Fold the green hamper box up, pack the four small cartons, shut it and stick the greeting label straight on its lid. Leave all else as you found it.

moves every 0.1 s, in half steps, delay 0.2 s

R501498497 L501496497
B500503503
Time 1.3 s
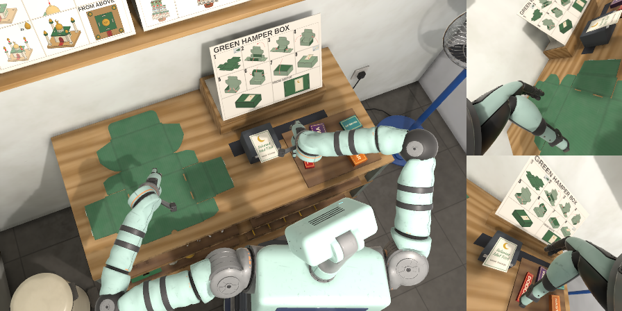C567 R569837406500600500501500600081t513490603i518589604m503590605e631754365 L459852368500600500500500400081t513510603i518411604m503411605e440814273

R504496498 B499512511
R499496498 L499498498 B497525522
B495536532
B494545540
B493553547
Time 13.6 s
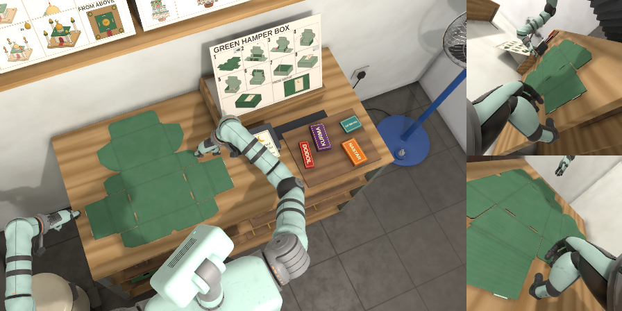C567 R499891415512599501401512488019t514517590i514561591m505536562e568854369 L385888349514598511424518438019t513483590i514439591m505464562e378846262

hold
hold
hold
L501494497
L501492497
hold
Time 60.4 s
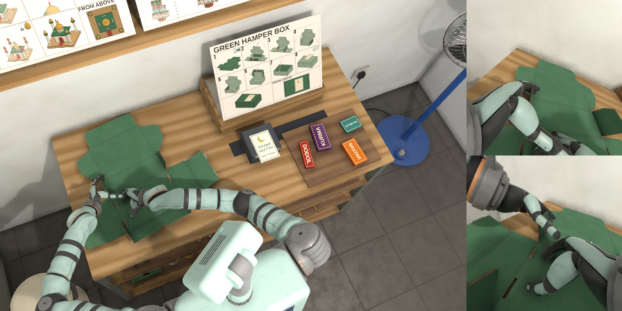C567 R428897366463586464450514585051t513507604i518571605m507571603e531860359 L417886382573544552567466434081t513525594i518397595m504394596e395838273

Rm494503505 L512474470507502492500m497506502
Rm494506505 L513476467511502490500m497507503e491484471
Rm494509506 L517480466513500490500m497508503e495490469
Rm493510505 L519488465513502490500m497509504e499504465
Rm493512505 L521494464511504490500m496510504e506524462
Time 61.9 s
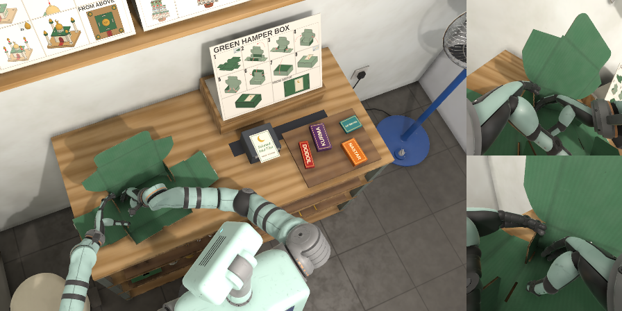C567 R429890365464585463450516585057t513507604i518571605m497582608e531859361 L427879359584520550553481418081t513525594i519398596m510403598e404856246

R496434506526496499500m505491498e487452528 Lm485496498
R490446511531496501500e486456522 Lm484495498
R488450512534496502500e484466512 Lm484495498
R488450512534496502500 Lm483495497
R489450514534496502500 Lm482495497
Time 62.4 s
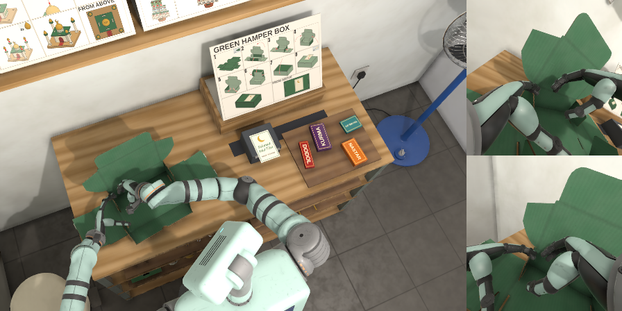C567 R430871366464591478448500585052t513507604i518571605m503572605e529849368 L427879359584520550553481418081t513525594i519397596m509401598e404856245

R484452518533496500500 Lm481495497
R467462538520498500500 Lm481495497
R451474556 Lm480495496
R456488558 Lm480496496
R471500547 Lm479497496
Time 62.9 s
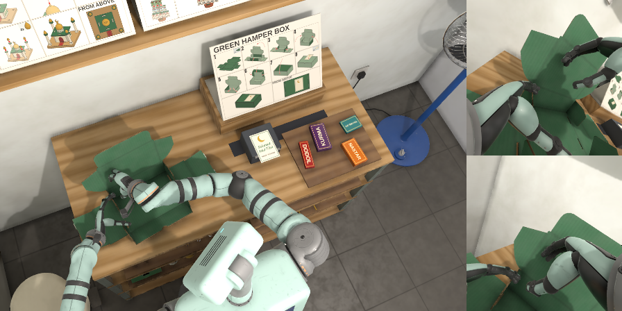C567 R424858373464593504445476580052t513507604i518571605m503572605e524840369 L427879359584520550553482417081t513525594i518397596m507398598e404856245

R485504529e491484500
R500504509502500499500 Lm478502499
R526510470506498493500 Lm478504500
R550518433511498486500 Lm477506501
R562520416514498482500e518538496 Lm477506501
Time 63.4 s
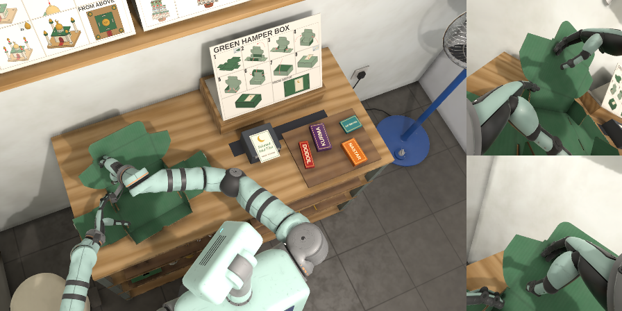C567 R417858382465594504445476580052t513507604i518571605m503571605e519833368 L427879359584520550554483417081t513525594i518397596m508391594e404857245

R564520415513496481500e514536491 Lm477506501
R564522415512496479500e507540481 Lm476506500
R562526416513498481500e503546474
R553540425511498490500e510550473
R546556437509500500500e519554475 Lm477501497
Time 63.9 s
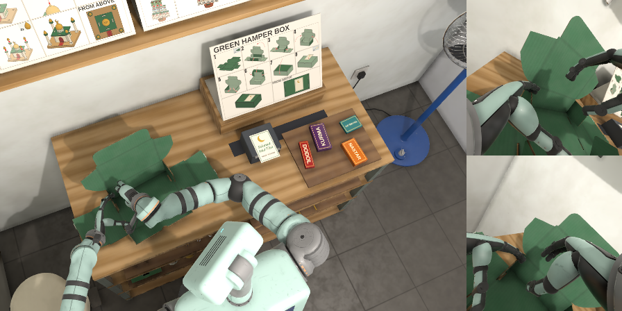C567 R435864359480597516438475575052t513507604i518571605m503572605e525847365 L427879359584520550554483417081t513525594i518397596m507398598e404857245

R544562442509500505500e523552474
R540564444510500507500e525548473 Lm477498496
R530570460513500509500e522536481 Lm476497496
R518572476515500513500e518524492 Lm476496495
R509546491509500509500 Lm476496495
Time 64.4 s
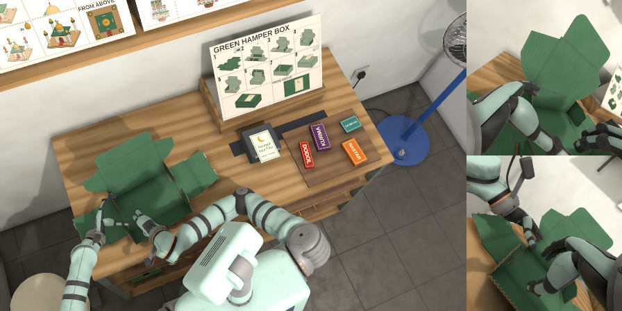C567 R447878343478594525439467572052t513507604i518571605m503572605e530858360 L427878359584520550554482417081t513525594i518397596m505401598e404856245

Lm476496495
Lm476496495
Lm476496495
Lm476496495
hold
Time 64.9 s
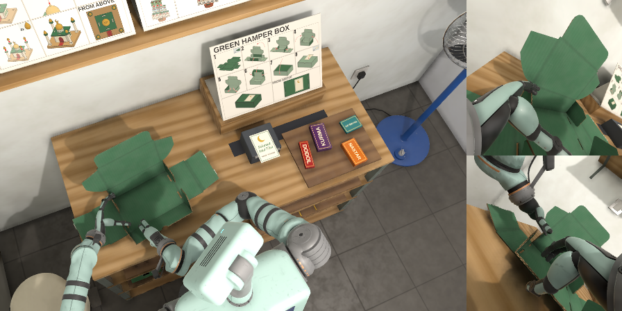C567 R449888340472591532441457569052t513507604i518571605m503572605e532861359 L427878359584520550554483417081t513525594i518397596m505398597e404857245

R497500504
R498502505
hold
Lm476500496
R499498503
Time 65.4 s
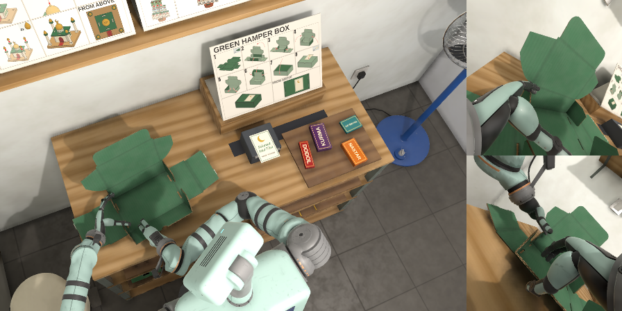C567 R449888341472591532441458569052t513507604i518571605m503572605e532861359 L427878359584520550554483417081t513525594i518397596m506395596e404857245

Lm476501497
hold
R498500505 Lm476502497
R495500518502498499500
R490498527499496498500 Lm476502498
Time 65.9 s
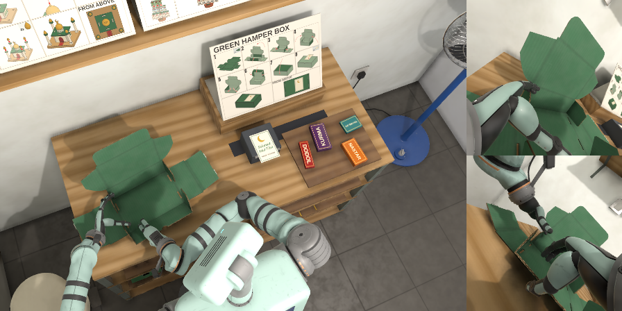C567 R449888341472591532441458569052t513507604i518571605m503572605e532861359 L427878359584520550554483417081t513525594i518397596m506395596e404857245

R487486528492496493500
R481474531488498488500e487470519
R474470539485500487500e482462519
R471474542483500488500e482464517
R475484536485500487500t500503500e484470512
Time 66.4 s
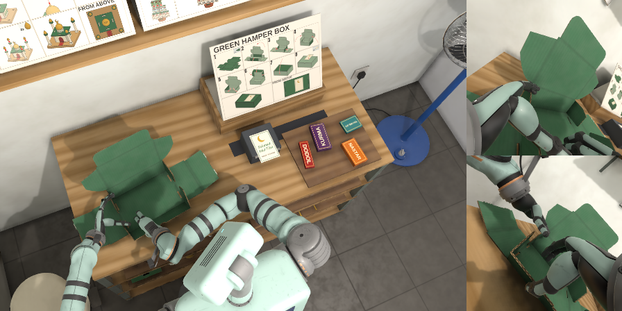C567 R445885348478594526437466570054t513505604i518571605m503572605e531856363 L427878359584520550554483417081t513525594i518397596m505396597e404857245

R479492530486500489500t500505500e485476507 L500516500491502491500
R484498523489500492500t500506501 Lm476501497
R488500517493500494500t501508501 L503516501
Rt501509501
R498500505t501510500
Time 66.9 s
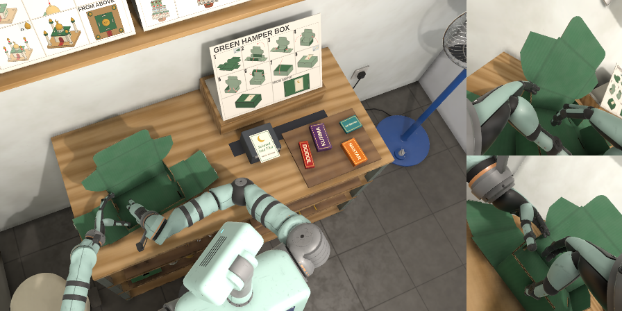C567 R439882355488598514434482573057t512502604i518571605m503572605e527848366 L427878359584520550553483417081t513525594i518397596m505397597e405857245

hold
Rt501509500
Rt502508500
hold
Le485480507
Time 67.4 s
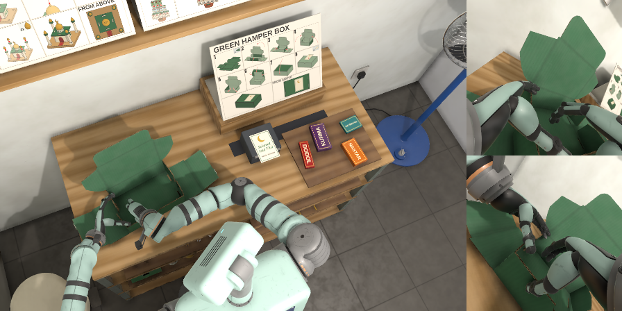C567 R439882355488598513434483573053t512506605i518571605m503572605e527848366 L427878359584520550553483417081t513525594i518397596m505397597e405857245

Lm476500496e472462511
Le471458514
Le475462514
Le478464515
Le481468516
